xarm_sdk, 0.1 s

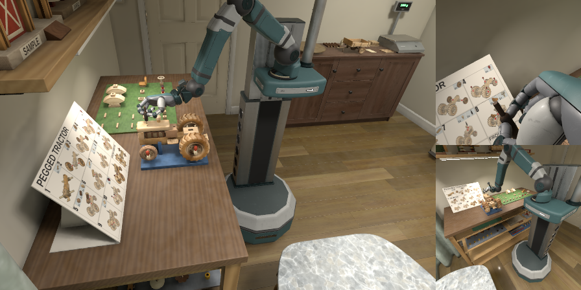R 299 -632 1041, 78 -51 -37, -55 -84 1, 2, tips 18 34 106, 19 59 108, 7 44 67. Base. Camera 1198 -534 1560, -79 17 -59, 18 98 4
arm.set_servo_cartesian([299.1, -631.7, 1040.6, 178.7, -68.5, -32.0])
arm.set_gripper_position(20)
arm.move_thumb(17.6, 33.9, 106.3)
arm.move_index(18.5, 58.6, 107.9)
arm.move_middle(6.7, 43.6, 67.3)
base.move(0.0, 0.0, 0.0)

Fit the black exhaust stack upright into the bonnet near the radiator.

arm.set_servo_cartesian([299.9, -630.9, 1034.3, 181.6, -68.7, -35.2])
arm.set_gripper_position(5)
arm.move_thumb(17.8, 36.8, 105.7)
arm.move_index(18.9, 55.8, 106.3)
arm.move_middle(6.7, 43.7, 66.8)
base.move(0.2, 0.0, 0.0)
